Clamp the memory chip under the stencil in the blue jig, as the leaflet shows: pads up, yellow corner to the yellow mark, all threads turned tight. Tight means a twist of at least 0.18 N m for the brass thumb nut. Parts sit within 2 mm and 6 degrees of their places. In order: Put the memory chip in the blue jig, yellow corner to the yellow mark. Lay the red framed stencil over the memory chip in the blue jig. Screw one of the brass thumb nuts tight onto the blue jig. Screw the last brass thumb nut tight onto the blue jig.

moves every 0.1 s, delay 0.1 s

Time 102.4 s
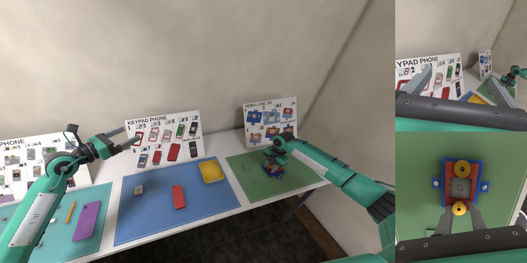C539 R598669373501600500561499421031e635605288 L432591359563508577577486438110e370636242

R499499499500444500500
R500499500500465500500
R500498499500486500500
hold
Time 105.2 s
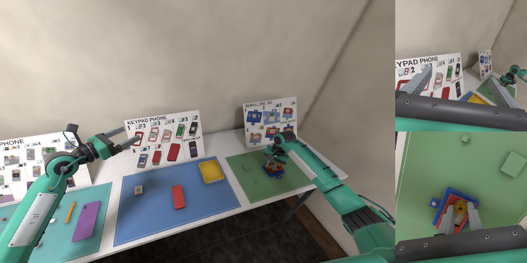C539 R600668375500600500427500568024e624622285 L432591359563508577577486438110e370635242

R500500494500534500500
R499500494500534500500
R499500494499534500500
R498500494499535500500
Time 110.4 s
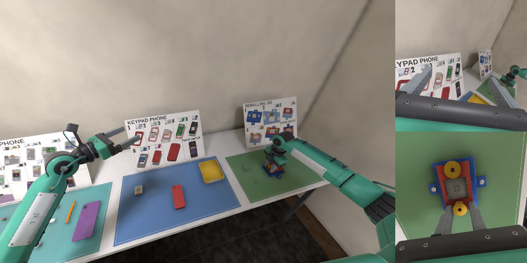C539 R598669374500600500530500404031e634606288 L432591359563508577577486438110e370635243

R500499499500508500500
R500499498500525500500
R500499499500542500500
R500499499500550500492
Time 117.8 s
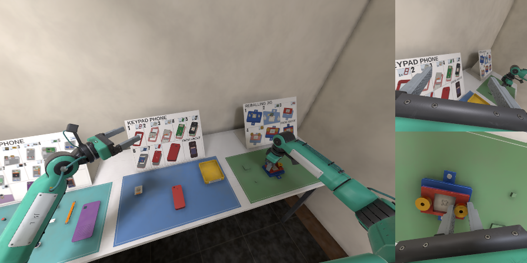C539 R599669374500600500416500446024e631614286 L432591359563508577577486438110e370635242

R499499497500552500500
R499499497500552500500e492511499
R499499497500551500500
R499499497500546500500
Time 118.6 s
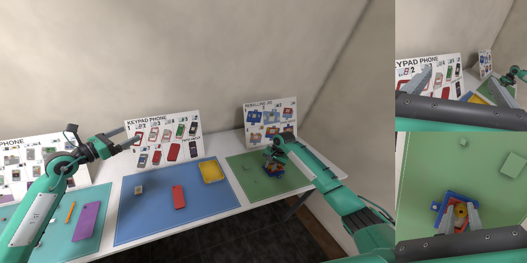C539 R599669374500600500429500570024e624623284 L432591359563508577577486438110e370635242

R499499497500534500500
R498499497500534500500
R498499497500535500500
R498500497500535500500
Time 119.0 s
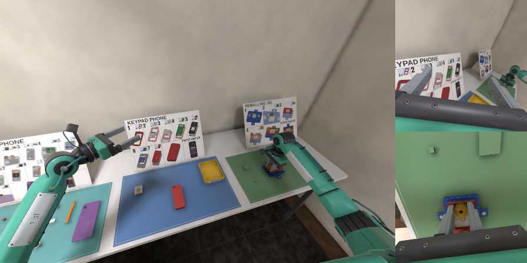C539 R599669374500600500471500596024e620627284 L432591359563508577577486438110e370635242

R498500496500534500500
R498500496500535500500e488509501
R498500497500535500500
R498500497500534500500
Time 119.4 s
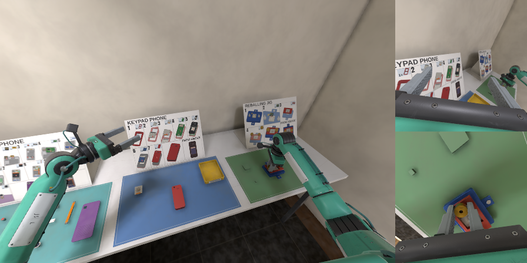C539 R599669374500600500521500598024e615631284 L432591359563508577577486438110e370635242

R498500497500533500500
R498500497500525500500
R498500497500518500500
R498500497500513500500
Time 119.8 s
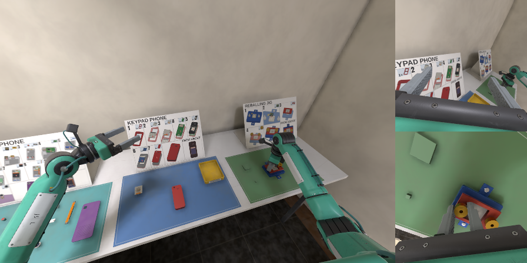C539 R599669374500600500561500579024e610635284 L432591359563508577577486438110e370635242

R498500497500512500500
R498500497500511500500
R498500497500511500500
R498500497500507500500
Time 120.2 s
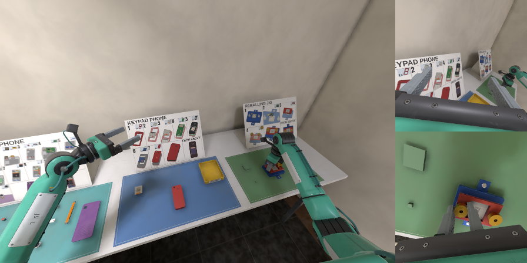C539 R599669374500600500574500567024e607637284 L432591359563508577577486438110e370635242

hold
hold
R500499499
hold
hold
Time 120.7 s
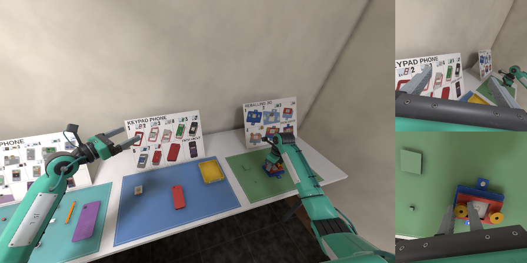C539 R600669374500600500578500563024e607637284 L432591359563508577577486438110e370635242

hold
R499499498500497500510
R498500497500491500507
R498500497500473500500
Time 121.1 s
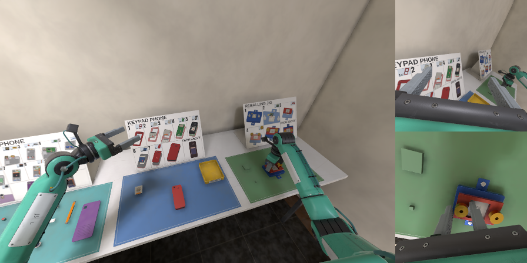C539 R599669374500600500576500565034e607637284 L432591359563508577577486438110e370635242

R498500498499454500500
R500500498499443500500
R499500498499441501500
R499500498499442501500e522481502
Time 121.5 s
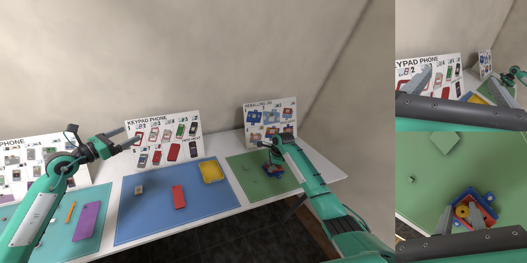C539 R599669374501600500520500598031e613633284 L432591359563508577577486438110e370636243

R499500499499442501500
R499500499500442501500
R499500499499442501500
R499499498499441500500
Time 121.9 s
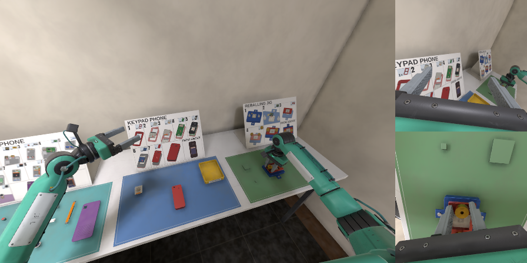C539 R599669374500600500439500579031e622625284 L432591359563508577577486438110e370635243

R499499498499442500500
R499499499500441501500
R500499499500442501500
R500499499500442500500
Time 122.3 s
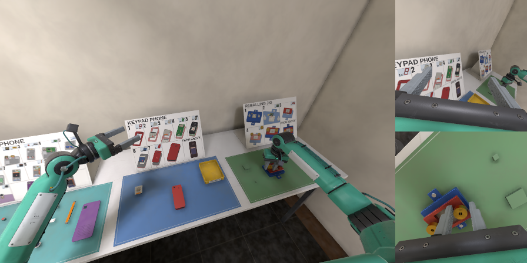C539 R599669374500600500400500506031e628618285 L432591359563508577577486438110e370635243

R501499500500442500500
R500499500500442500500
R499499500500442500500
R499499500500442500500
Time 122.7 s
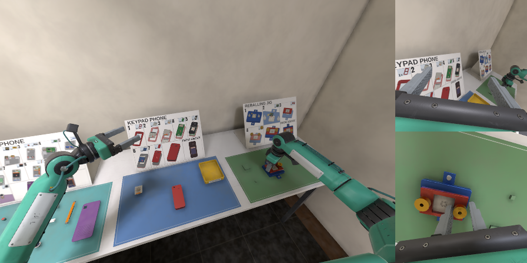C539 R599669374500600500430500429031e631613286 L432591359563508577577486438110e370635243

R499499499499442500500
R500499499499442500500
R500499499500445501500
R500499499500465501500
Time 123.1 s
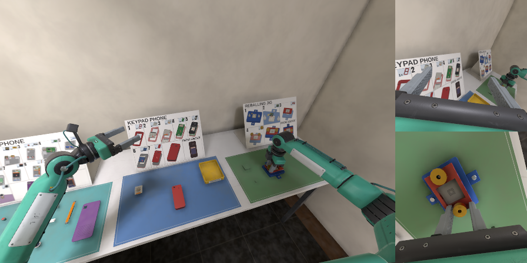C539 R599669374500600499507499400031e633608288 L432591359563508577577486438110e370635243

R499499499500487500500
hold
hold
R500499499500503500487
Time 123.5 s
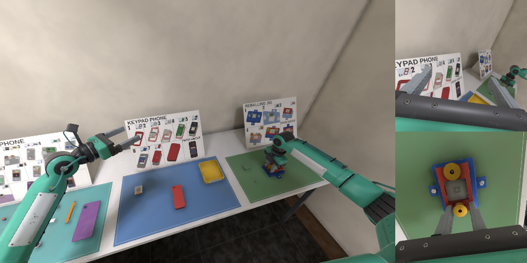C539 R599669374500600500528500404031e634607288 L432591359563508577577486438110e370635243

R500499499500509500500
R500499498500525500500
R500499497500542500500
R500499497500550500500
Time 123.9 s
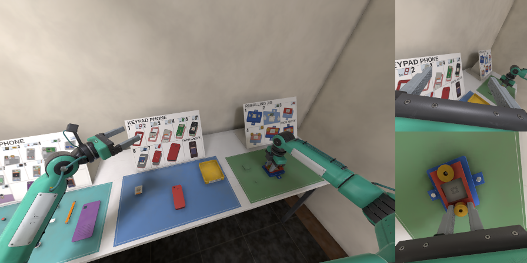C539 R599669374500600500503500400024e634607287 L432591359563508577577486438110e370635242

R500499497500551499492
R500499496500552499500
R500499496500553500500
R500499495500553500500
